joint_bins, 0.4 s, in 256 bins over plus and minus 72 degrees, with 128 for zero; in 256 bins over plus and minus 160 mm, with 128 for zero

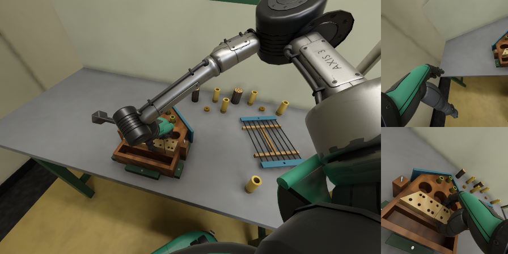R joints 112 26 -123 119 64 -87 140, 433 -99 80, 1 2 -100, 73 -69 0, 44, tips 15 19 124, 23 78 125, 6 78 125, -10 42 56, -22 42 51. L joints 108 85 -63 117 94 -91 24, 410 331 396, 0 0 -100, -99 16 0, 96, tips 15 12 123, 21 -106 124, 4 -106 125, -13 -107 122, -28 -104 102. Torso joints 271. Base. Head -28 43. Camera 114 -39 503, 58 -34 -74, -46 -88 5

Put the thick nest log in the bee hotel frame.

129 128 129 128 129 128 127 131 128 124 128 128 130 128 128 130 128 128 128 130 128 127 130 128 128 128 128 128 128 128 255 128 128 128 128 128 128 128 128 128 128 128 128 128 128 128 128 128 128 128 128 128
